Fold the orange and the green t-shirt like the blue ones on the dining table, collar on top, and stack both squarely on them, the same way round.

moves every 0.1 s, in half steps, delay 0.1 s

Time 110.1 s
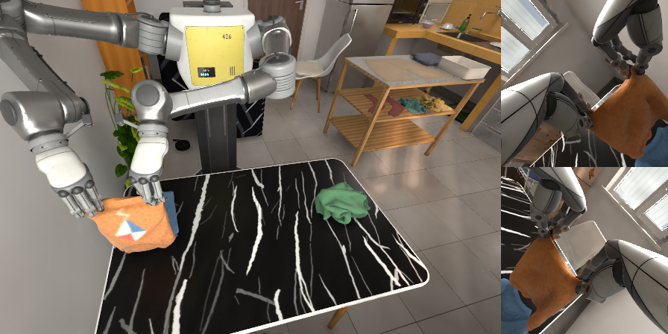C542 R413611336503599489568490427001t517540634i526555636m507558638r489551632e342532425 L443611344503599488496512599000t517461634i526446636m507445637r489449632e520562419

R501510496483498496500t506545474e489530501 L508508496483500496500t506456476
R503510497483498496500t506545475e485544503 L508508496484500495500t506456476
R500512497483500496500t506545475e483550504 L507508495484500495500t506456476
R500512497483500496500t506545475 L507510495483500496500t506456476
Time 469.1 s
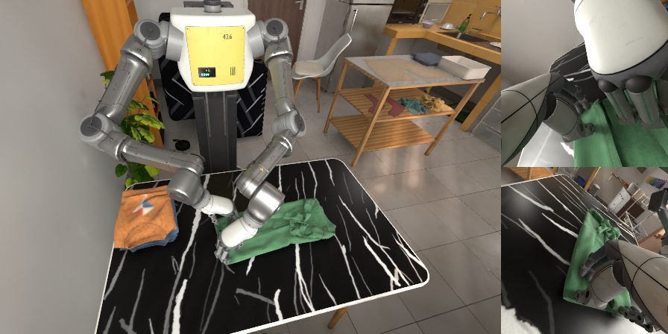C542 R482675373500600500599500511027t515529634i525572636m507572635r488573632e383610411 L491675346500600500586500551027t515471634i525428636m507427635r489427631e539617440

R502500501
R502502501 L502500504
R500502503 L502502504
R500502503 L500502503
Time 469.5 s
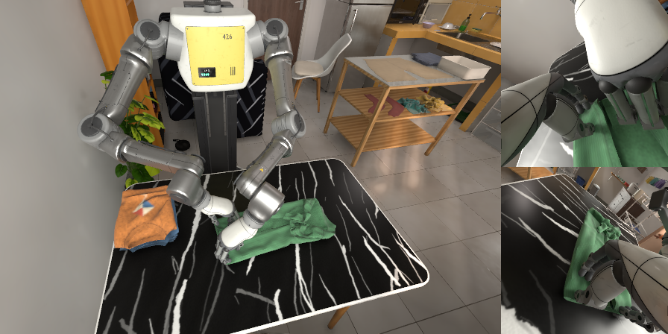C542 R482676373500600500599500511027t515529634i525572636m507572635r488573632e383610411 L491676347500600500586500551027t515471634i525428636m507428635r489427631e539617440

hold
R500502503 L500500503
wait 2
Rt500502500i500498499m500499500r500498500 Lt500498500i500502500m500501500r500502500
R502502501t501505500i500494500m500495500r500494500 L500502503t501495500i500505500m500504500r500505500
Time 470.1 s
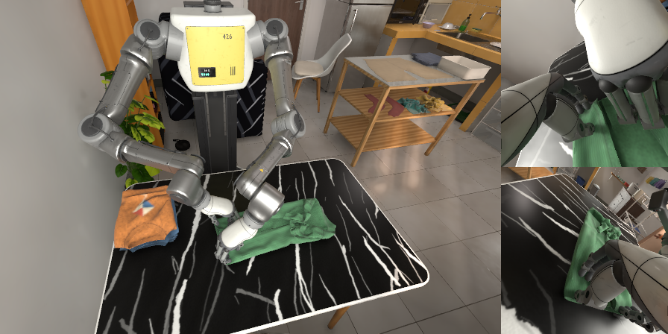C542 R482676373500600500599500512027t515529634i525572636m507572635r488573632e383611411 L491676346500600500586500551027t515471634i525428636m507428635r489427631e539617440

Ri500495500 Li500506500r500505500
R500504503t501504500i500496500m500495500r500494500 Lt501495500i500506500m500504500r500505500
Rt501504500i500494500m500495500r500494500 Lt501496500i500506500m500504500r500505500
Rm500495500r500494500 Lt501496500i500506499m500504500r500505500
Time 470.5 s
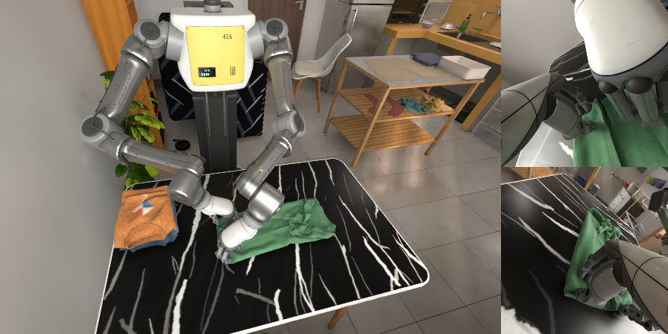C542 R482676373500600500599500512018t516533634i525567635m507566635r488566632e383611411 L491676346500600500586500551017t516467634i525434636m507432635r489434631e538617440

Rt501504500i500494500m500495500r500494500 Lt501495500i500507499m500504500r500506500
R499504502t501505500i500493500m500495500r500494500 Lt501494500i500506500m500504501r500506500
Rt501505500i500493499m500495500r500494500 Lt501494500i500505500m500504501r500506500
R499504502t501506500i500492499m500495500r500494500 L500504503t501493500i500506500m500505500r500506500
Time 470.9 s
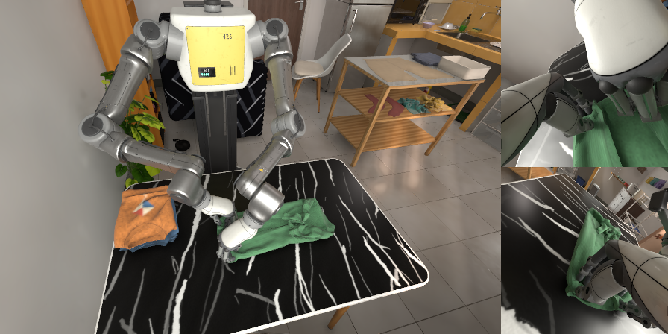C542 R482676373500600500599500512008t516537635i525560636m507560636r488558632e383611411 L491676346500600500586500551009t516464635i525441636m507437636r489441632e538617440

Rt501506500i500493499m500494500r500495499 Lt501492499i500507499m500506499r500506500
Rt501507500i499494499m500494500 L502502504t501496499i500507499m500506500r500505499
Rm500493499 Lm500506500
Rt503521493i497489496m499493497 Lm500506499
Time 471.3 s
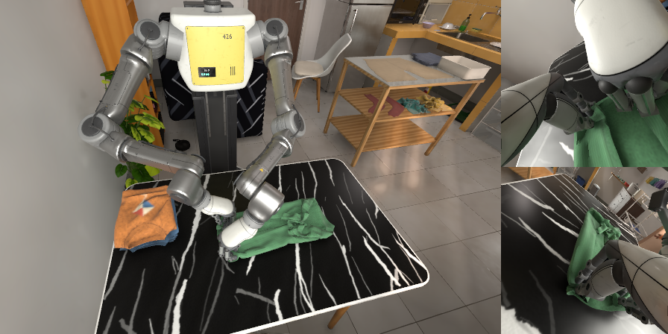C542 R482676373500600500599500512000t516539636i526554636m507556637r488552631e383611411 L491676347500600500586500551002t516463636i526446636m507441636r489447632e538617440

R499504502t505539482i494480490m499488493 Lt502487497i498504499m499504498
Rt507550471i492473485m498485491 Lt504470489i496512495m499507496
Rt507549471 Lt506456477i494522489m499511493
Rt507549472i491474486 Lt507452472i493526486m499513492
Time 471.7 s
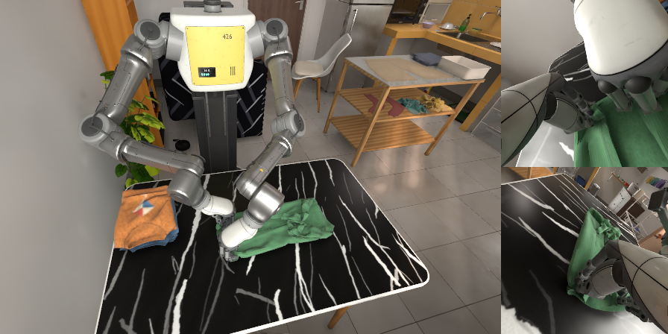C542 R482676373500600500599501512000t517541635i526553635m508554636r488552631e383611411 L491676347500600500586500551000t517460635i525446636m506445635r489449631e539617440

Rt507548472 L502504501t507453473i493526486
Rt507548472 Lt507453473m498513493
Rt507549471m497485491 L500502503t507453473i493527486
Rt507549471 Lt507453473
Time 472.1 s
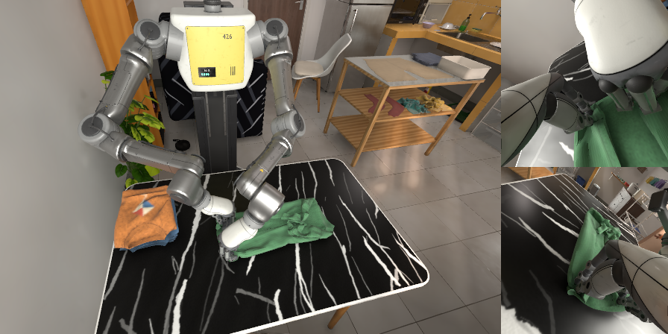C542 R482676373500600500599500512000t517541635i526552635m508554636r488552631e383611411 L491676346500600500586500551000t517459635i525446636m507445635r489449631e538617440

R500504503t507549471 Lt507454473
Rt507549472 Lt507454473
Rt507549472 Lt507454473
R499504502t507549472 Lt507454473
Rt507548472 Lt507454473
Rt507548472 L500504503t507454473
Rt507548472 Lt507454473
Rt507548472 Lt507454473
Rt507548472 Lt507454473
Rt507548472 Lt507454473
Rt507548472 Lt507455473
Rt507548472 Lt507455473
Rt507548472 Lt507455473
Rt507548472 Lt507455473
Rt507548472 Lt507455473
Rt507548472 Lt507455473
R495498503500502500500t507548472 L495496503t507455473
R485488506501504498500t507548472 L486486504502502501500t507455473
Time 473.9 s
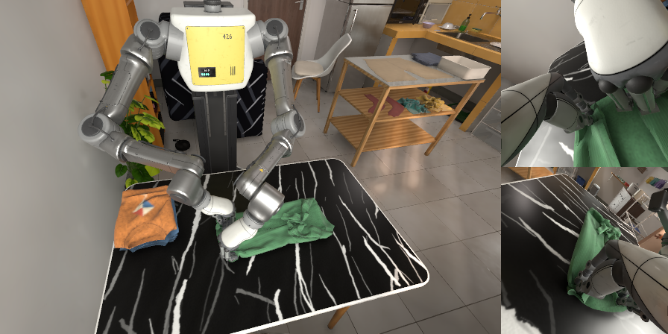C542 R482676373500600500599500512000t517542635i526552635m507553635r488552631e383611411 L491676347500600500586500551000t517457635i526445636m504448634r489449631e538617440

R478484505501504498500t507548472 L476482504502504501500t507455473
R473484504500506500500t507548472m498486492 L471482504500504500500t506455473
R474488507t507548472 L469486506500506500500t506455473r500499501
R472494506502504501500t506540475m499491495 L468490505500506500500t506455473
